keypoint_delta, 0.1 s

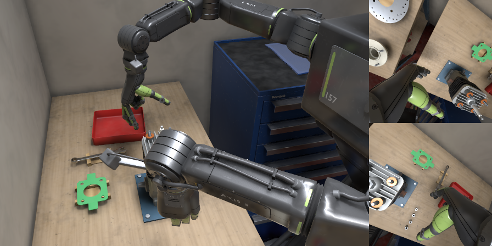R -101 534 809, 58 81 7, -80 58 -14, 96, tips 16 -12 123, 24 106 124, 7 107 126, -10 41 66, -21 39 59. L -20 501 491, 11 47 88, 7 -88 46, 96, tips 15 12 123, 21 -106 124, 4 -106 125, -13 -107 122, -28 -104 102. Base. Camera 706, 0 57 82, 100 0 0

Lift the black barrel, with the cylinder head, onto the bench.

R487504516516460416539490476t500500500i500500500m500500499r500500500l500500499 L513525542441461501463474530 B500500500
